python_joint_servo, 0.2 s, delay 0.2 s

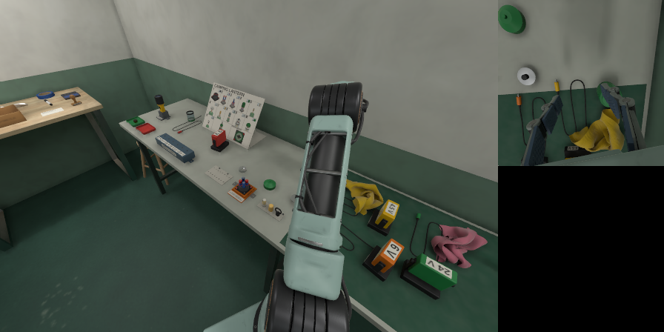R joints 37 51 -17 66 14 65 -91, 463 -452 129, 0 0 -100, 61 -80 0, 80. Torso joints 347. Base. Camera -2 103 691, 69 -28 -66, -38 -92 0
arm.servo_j([0.645, 0.883, -0.299, 1.154, 0.250, 1.142, -1.595])
arm.gripper.move(0.080)
torso.move(0.347)
base.move(0.000, 0.000, 0.000)

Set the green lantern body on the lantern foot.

arm.servo_j([0.780, 1.060, -0.254, 0.871, 0.228, 1.220, -1.777])
